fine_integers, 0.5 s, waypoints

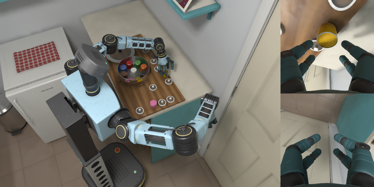R 482 -379 149, 10 0 -99, 0 100 0, 26, tips 19 -21 131, 19 21 131, -19 21 131, -19 -21 131. L 621 68 78, 9 -32 -94, 96 28 0, 56, tips 19 36 131, 19 -36 131, -19 -36 131, -19 36 131. Base. Camera -180 -681 1337, 35 47 -81, 77 -64 -4
48208,-37916,14911,-59,30372,10,2637,1858,-2113,13086,1857,2144,13101,-1857,2144,13101,-1857,-2146,13102,62110,6762,7818,17153,22813,-2924,5646,1857,3634,13135,1857,-3632,13142,-1857,-3573,13126,-1857,3607,13087,0,0,0

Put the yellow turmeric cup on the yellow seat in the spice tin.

48236,-37979,14870,-49,30447,26,2625,1858,-2122,13031,1857,2136,13048,-1857,2136,13048,-1857,-2138,13049,62077,6780,6554,17106,22796,-2857,5720,1857,3665,13136,1857,-3690,13143,-1857,-3630,13128,-1857,3690,13089,3,-19,1
